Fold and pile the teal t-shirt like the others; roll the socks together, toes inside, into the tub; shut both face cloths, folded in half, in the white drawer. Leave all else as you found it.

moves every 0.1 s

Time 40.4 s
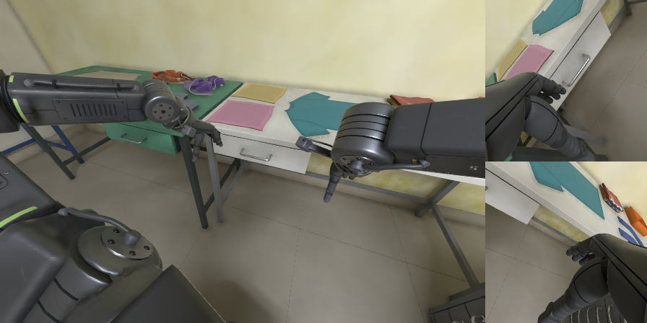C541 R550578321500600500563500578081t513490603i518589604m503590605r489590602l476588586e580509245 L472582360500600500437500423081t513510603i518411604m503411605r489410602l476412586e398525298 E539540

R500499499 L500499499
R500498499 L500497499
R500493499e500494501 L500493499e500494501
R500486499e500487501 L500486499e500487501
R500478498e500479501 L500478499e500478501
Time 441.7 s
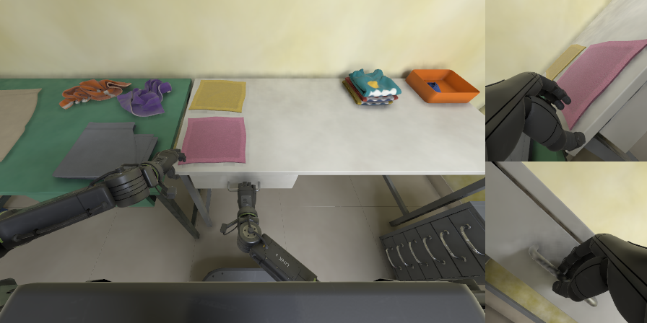C556 R498660329498577564498436577008t513529605i518552605m503548606r489550602l477553592e557629234 L448624331507595530480531407044t512489604i518433605m503433605r489433602l477431592e376581256 E500554

Rt500505500i500496500m500499499r500495500l500494500
Rt500505500i500495500r500500499l500494500
Rt500500499i500495500r500501499l500494500
Rt500502499i500498500m500498499r500498499
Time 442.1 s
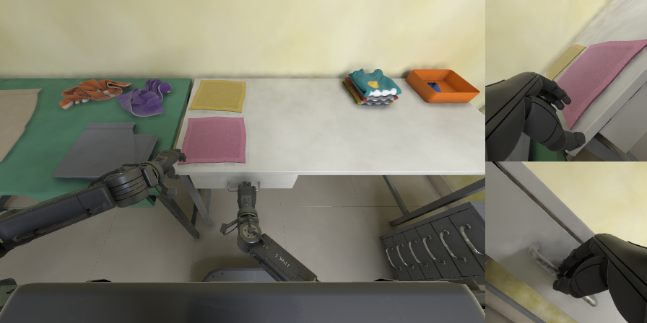C556 R498660329498577564498436577005t513531605i518548606m503548606r489550602l476546592e557629234 L448624331507595530480531407044t512489604i518433605m503433605r489433602l477431592e376581256 E500554

Rt501514495i499495498m500495498r500498499
Rt503527488i499488494m501491496r501497499l501498499
Rt505536479i499482491m501489495r501495498l501498499
Rl501497499
Rt504534480
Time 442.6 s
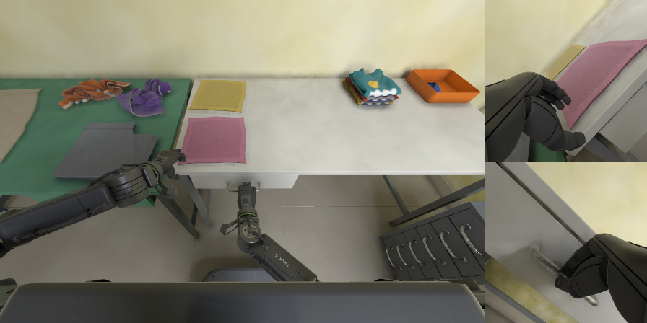C556 R498660329498577564497436577000t513534604i514546604m504546605r489548602l476546592e557629234 L448624331507595530480531407044t512489604i518433605m503433605r489433602l477431592e376581255 E500554

Rt505533481l502496499
hold
Rl502495498
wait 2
R501497496
R501497494
R501497490
R501497486t504532481i502483491
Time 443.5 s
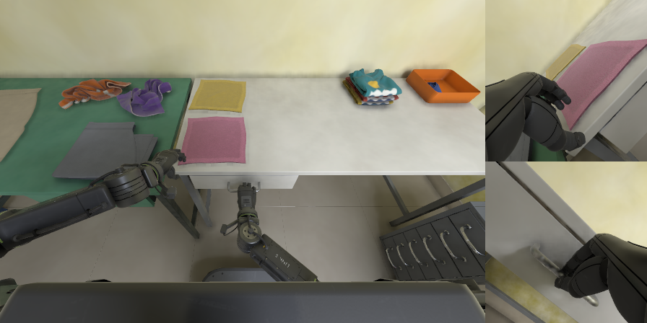C556 R498660328498577564497436577000t513534604i514546604m504546605r489548602l476546592e557629233 L448624331507595530480531407044t512489604i518433605m503433605r489433602l477431592e376580255 E500554

R501497483
R501497481
R500497479i498485493l501495499
R500497477
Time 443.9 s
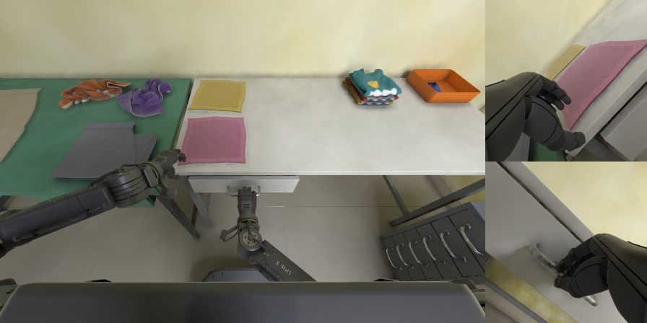C556 R498660324499577564497436577000t514534604i520546605m504545605r490548602l477546592e558629230 L448624331507595530480531407044t512489604i518433605m503433605r489433602l477431592e376580255 E500554

R500497476
R500497474
R500497473
R500497472
